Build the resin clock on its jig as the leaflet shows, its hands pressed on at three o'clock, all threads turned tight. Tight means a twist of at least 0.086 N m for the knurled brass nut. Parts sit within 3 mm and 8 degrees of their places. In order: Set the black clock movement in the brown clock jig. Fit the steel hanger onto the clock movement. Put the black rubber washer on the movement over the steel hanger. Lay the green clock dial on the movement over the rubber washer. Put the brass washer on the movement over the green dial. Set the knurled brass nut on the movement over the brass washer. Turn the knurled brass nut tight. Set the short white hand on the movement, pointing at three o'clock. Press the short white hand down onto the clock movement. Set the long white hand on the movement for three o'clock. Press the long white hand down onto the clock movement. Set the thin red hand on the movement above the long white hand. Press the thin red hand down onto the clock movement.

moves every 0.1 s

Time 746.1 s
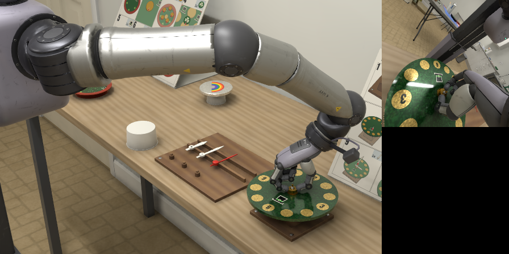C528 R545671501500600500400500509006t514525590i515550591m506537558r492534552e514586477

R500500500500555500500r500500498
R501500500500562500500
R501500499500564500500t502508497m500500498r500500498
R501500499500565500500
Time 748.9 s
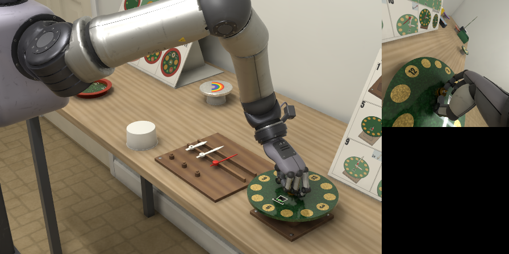C528 R545672499500600500554500416011t514522590i515553592m506538552r491536546e510569478

Rt500498500i499505500m500499504r500499504
Rm500498506r500499505
Rt500501500m500499507r500500505
R499499501500493500500m500500505r501499505
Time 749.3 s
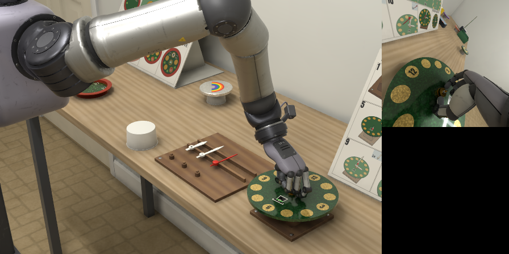C528 R545672499500600500554500416014t514521590i514557592m506536559r491535552e510569478

R500498500500480500500m500500504
R500497500500466500500r500499503
R500496500500454500500
R500497500500447500500r500500501
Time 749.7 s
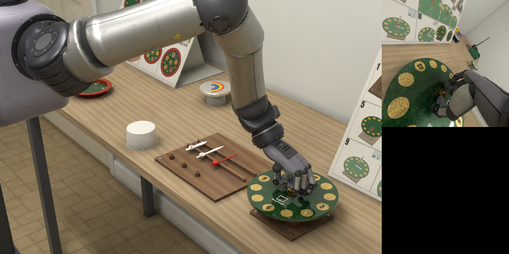C528 R546671499500600500582500443013t514521590i514557592m506536562r491534555e509566474

R500498501500443500500e487492467
R499499501500443500500
R499499502500444499500
R499500502500445499500
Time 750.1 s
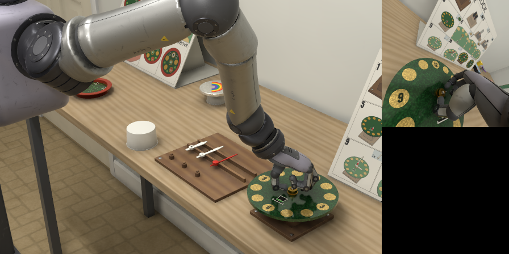C528 R546671499500600500600500505013t514521590i514557592m506536562r492534555e505564463

R500499502500447500500
R500499501500448500500
R499499501500448500500
R499500501500447500500
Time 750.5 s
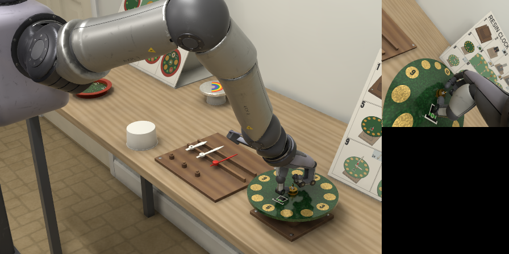C528 R546671500500600500579500561013t514521590i514557592m506536562r492534555e501565453

R499500501500447500500
R499500501500447500500e496527481
R499500501500447500500
R498499502500445500500
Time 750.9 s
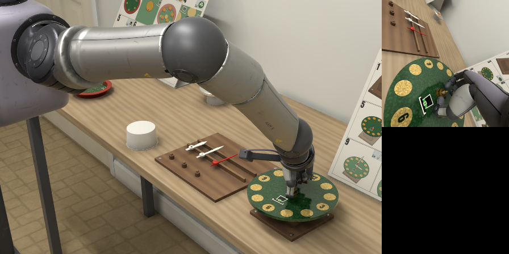C528 R546671500500600500529500596013t514521590i514557592m506536562r492534555e499574446

R498499502500442500500
R498499501500440500500
R498499500500438500500
R497499502500435501500
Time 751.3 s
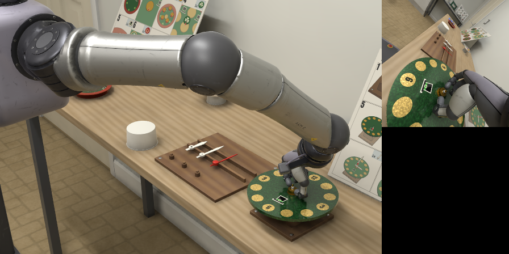C528 R546671500501600499461501592013t514521590i514557592m506536562r492534555e505581451

R497499503500432501500
R496499503500431501500
R496499502500431501500
R496499501500436501500
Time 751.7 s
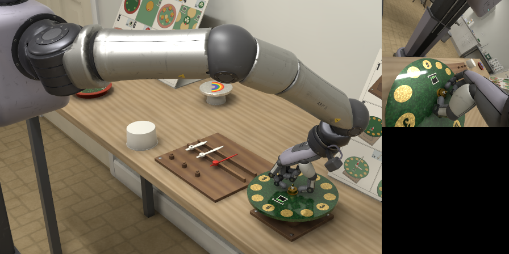C528 R545671500501600500407501536013t514521590i514557592m506536562r492534555e512585469

R497499501500444501500
R498499501500459501500t500505500i500495500
R498501500500477500500
R499501500i500495500
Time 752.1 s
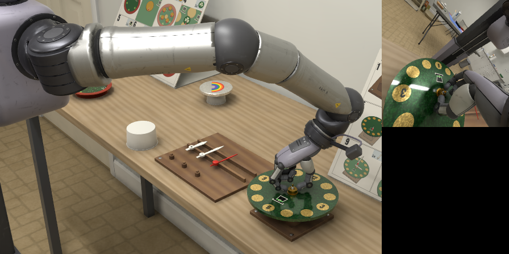C528 R545671501500600500400500492008t514524590i515553592m506536562r492534555e514586479

Rt500498500i501495500
Rt500497500i501495500
Rt500499500i500499499
R499500500500500500500t500505499i500497498m500500499r500500498
Rt501506498m500500497
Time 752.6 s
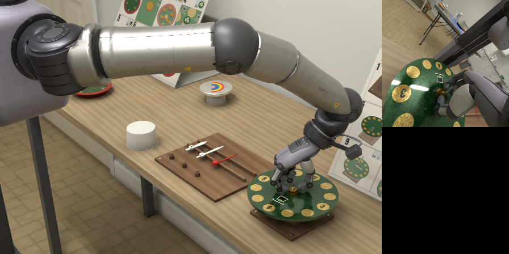C528 R545671500500600500400500491008t514523590i515550591m506536562r492534555e514586479

R499500500500502500500t501507498i501495498r500500497
R499499500500513500500m500500497
R499499500500527500500i501494498m500500497r500500498
R499500500500544500500t501507497i501493497r500500498
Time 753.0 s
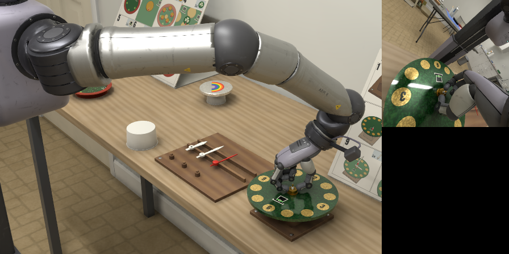C528 R545671500500600500400500504006t514525590i515550592m506536558r492534552e514586477

R500500500500555500500m500500497r500500498
R500500500500562500500
R500500500500565500500t502508497m500500498r500500498
R500500500500565500500
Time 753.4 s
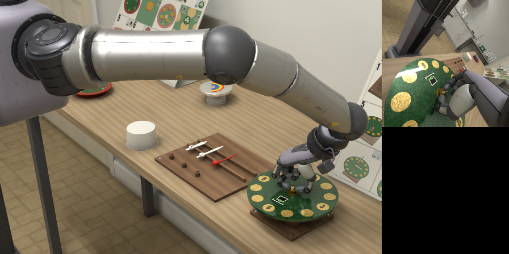C528 R545671501500600500423501564006t513525590i515550592m506536555r492534550e511584464

R500500499500565500500m500501498r500501498
R500500499501565500500
R500500499501564500500
R499501500501561500500
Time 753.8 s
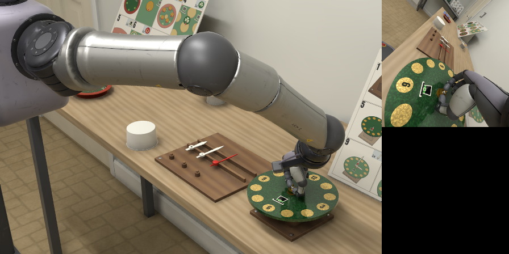C528 R546671500500600499487501599006t513526590i515551592m506537553r492535548e503581448

R499501500501558500500i501492496r500501499
R499501500501557500500
R499500499501556500500
R499500499500555500500
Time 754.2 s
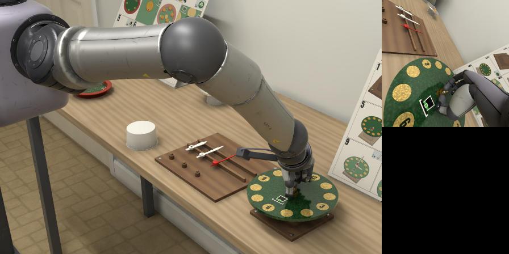C528 R546671500500600500551500586006t513526590i515550592m506537553r492536547e499572446

R499500498500555500500e510473530
R499501498499554500500
R498501498499553500500e513485533
R498501499499553500500
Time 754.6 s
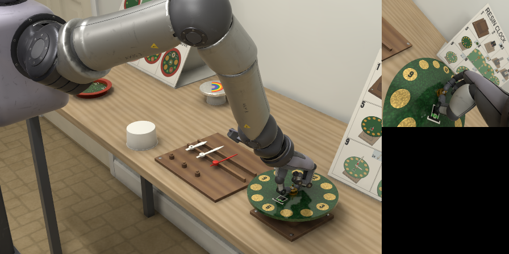C528 R546671500500600501592500540006t514525590i515550592m506537553r492536547e503564457

R497501499499553500500
R497501499499554500500
R497501499500555500500e513503535
R497501500500556500500
